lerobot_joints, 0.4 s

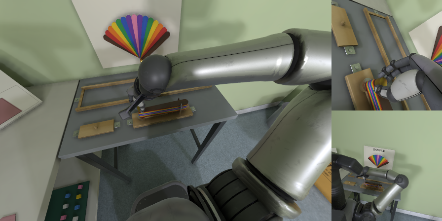R joints 157 43 55 129 -74 -55 58, 389 -30 76, -2 0 -100, 93 36 -2, 11, tips 12 27 104, 20 50 105, 4 51 105, -9 36 47. Torso joints 524. Base. Camera 120 -27 390, 58 -21 -79, -34 -94 0
{"j1.pos": 157.1, "j2.pos": 43.1, "j3.pos": 55.0, "j4.pos": 129.5, "j5.pos": -74.4, "j6.pos": -55.1, "j7.pos": 57.5, "grip.pos": 13, "thumb_x.pos": 12.4, "thumb_y.pos": 27.0, "thumb_z.pos": 104.0, "index_x.pos": 20.1, "index_y.pos": 50.3, "index_z.pos": 105.0, "middle_x.pos": 4.5, "middle_y.pos": 50.5, "middle_z.pos": 105.0, "ring_x.pos": -8.9, "ring_y.pos": 35.6, "ring_z.pos": 47.4, "t1.pos": 523.9, "forward.pos": 0.0, "left.pos": 0.0, "turn_left.pos": 0.0}

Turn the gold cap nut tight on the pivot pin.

{"j1.pos": 156.2, "j2.pos": 21.4, "j3.pos": 58.9, "j4.pos": 120.5, "j5.pos": -69.6, "j6.pos": -82.0, "j7.pos": 115.3, "grip.pos": 0, "thumb_x.pos": 13.9, "thumb_y.pos": 36.2, "thumb_z.pos": 101.4, "index_x.pos": 19.1, "index_y.pos": 45.1, "index_z.pos": 103.4, "middle_x.pos": 4.9, "middle_y.pos": 46.8, "middle_z.pos": 103.3, "ring_x.pos": -8.5, "ring_y.pos": 35.2, "ring_z.pos": 47.7, "t1.pos": 524.7, "forward.pos": -0.1, "left.pos": 0.0, "turn_left.pos": 0.0}
